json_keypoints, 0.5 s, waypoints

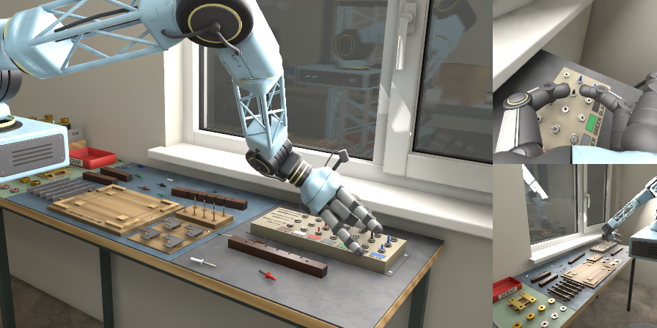R 596 -596 75, 29 -81 -52, -93 -37 5, 14, tips 0 -20 158, 30 123 158, 0 18 160, -30 124 157. Camera -449 -945 509, 80 53 -27, 55 -83 2
{"arm": {"points": [561.1, -499.1, 136.9, 611.6, -589.5, 73.9, 579.9, -602.0, 75.7], "thumb": [0.0, -19.9, 157.8], "index": [30.3, 123.2, 158.2], "middle": [0.0, 17.6, 160.3], "ring": [-30.3, 124.3, 157.3]}}

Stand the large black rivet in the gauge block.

{"arm": {"points": [561.3, -498.1, 142.4, 611.7, -588.5, 79.3, 580.0, -601.1, 81.2], "thumb": [0.0, -19.8, 158.5], "index": [30.3, 124.4, 157.0], "middle": [0.0, 17.7, 160.2], "ring": [-30.3, 126.3, 155.9]}}
